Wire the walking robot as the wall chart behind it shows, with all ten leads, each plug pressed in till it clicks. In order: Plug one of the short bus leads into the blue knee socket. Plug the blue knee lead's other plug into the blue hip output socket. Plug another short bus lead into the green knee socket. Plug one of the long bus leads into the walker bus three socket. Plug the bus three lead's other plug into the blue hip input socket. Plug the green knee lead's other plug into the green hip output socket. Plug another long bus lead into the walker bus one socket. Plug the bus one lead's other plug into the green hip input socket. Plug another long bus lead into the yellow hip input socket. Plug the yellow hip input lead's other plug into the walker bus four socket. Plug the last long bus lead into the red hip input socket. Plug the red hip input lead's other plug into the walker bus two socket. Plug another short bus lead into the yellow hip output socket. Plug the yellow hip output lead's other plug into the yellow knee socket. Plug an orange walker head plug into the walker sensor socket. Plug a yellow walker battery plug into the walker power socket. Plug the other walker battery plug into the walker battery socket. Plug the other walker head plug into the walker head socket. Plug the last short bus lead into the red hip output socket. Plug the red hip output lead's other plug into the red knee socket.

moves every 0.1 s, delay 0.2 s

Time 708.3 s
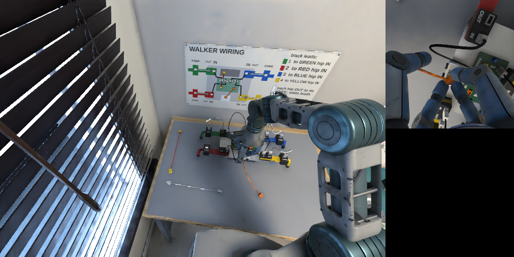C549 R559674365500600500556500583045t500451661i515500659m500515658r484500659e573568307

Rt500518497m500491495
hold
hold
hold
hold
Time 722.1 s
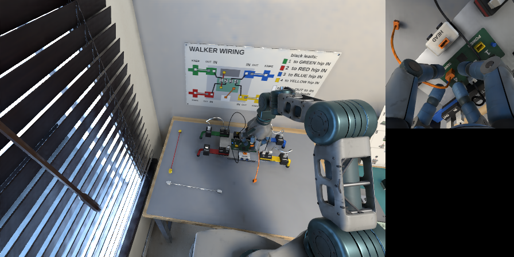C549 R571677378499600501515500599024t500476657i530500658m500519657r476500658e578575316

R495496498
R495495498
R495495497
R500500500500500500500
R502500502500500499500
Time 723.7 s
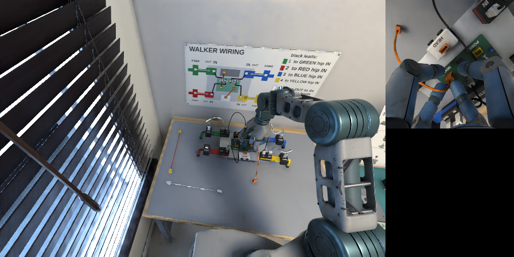C549 R570676377499600501515500599018t500476657i530500658m500514658r480500658e577574315

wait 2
R497501497499500499500
R494504494
R493504492499499498500
R494503492
R496502495
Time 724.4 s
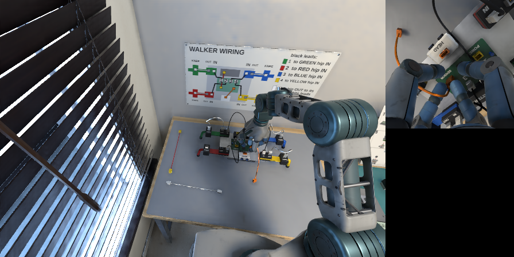C549 R568677375501600500514500599018t500476657i530500658m500514658r480500658e576574315

hold
R500500499
hold
hold
R499500498
R498500496
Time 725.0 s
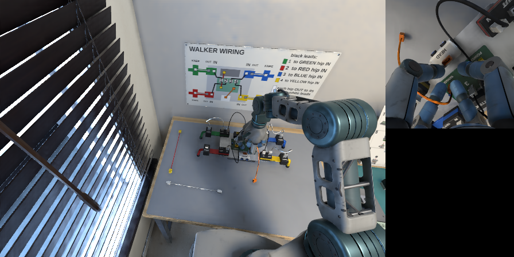C549 R567678374501600499514500599018t500476657i530500658m500514658r480500658e575573314

R498499495
R498500495
R497500494
R497500494
R498500495
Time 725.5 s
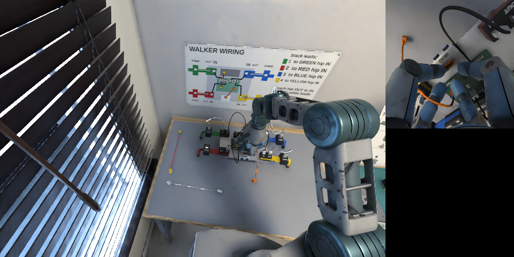C549 R565678371501600499514500599018t500476657i530500658m500514658r480500658e574572313

R498500495
R496499496
R495499496
R496500496
R497500496
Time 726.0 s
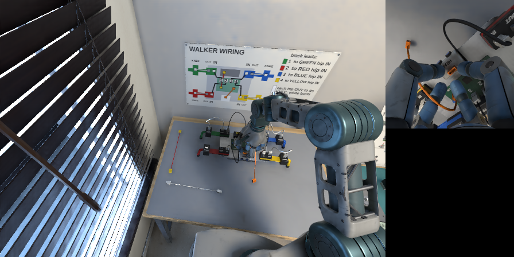C549 R563678369501600500514500599018t500476657i530500658m500514658r480500658e574571311

R496499496
R495499496
R495500496
R496500496
R496499496
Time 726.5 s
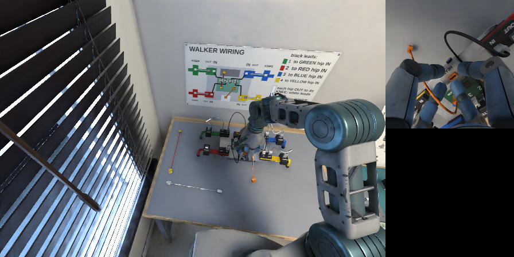C549 R561678367501600499514500599018t500476657i530500658m500514658r480500658e573570310

R496499495
R496499495
R496499496
R497500498
hold
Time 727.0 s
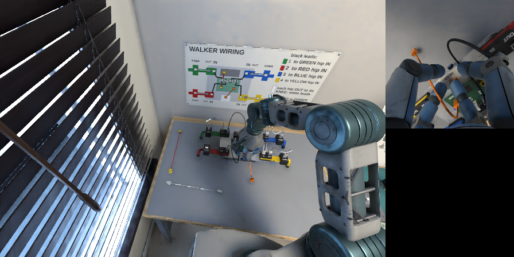C549 R559677365501600499514500599018t500476657i530500658m500514658r480500658e572569308

hold
hold
hold
hold
R506499495500499500500
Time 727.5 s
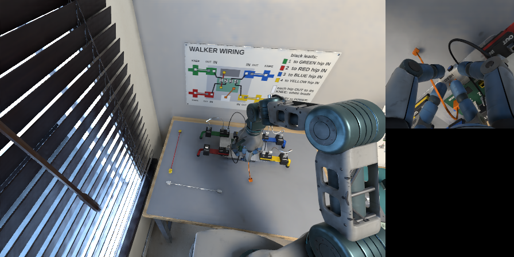C549 R559677364501600499514500599018t500476657i530500658m500514658r480500658e572569308

R513497489500498500500
R517496487500497500500
R518496487499496500500
R518495487499496500500
R518492486500496500500
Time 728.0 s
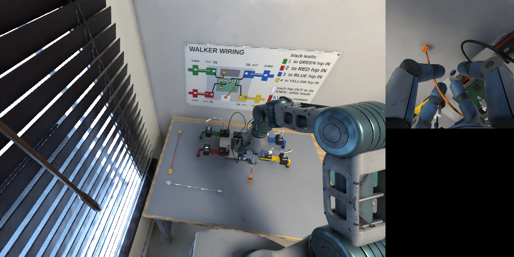C549 R566676359501600499509501600018t500476657i530500658m500514658r480500658e576567304

R514483486500495500500
R508476488500495500500
R501470489499494500500
R494466489499493500500
R482469487499493500500
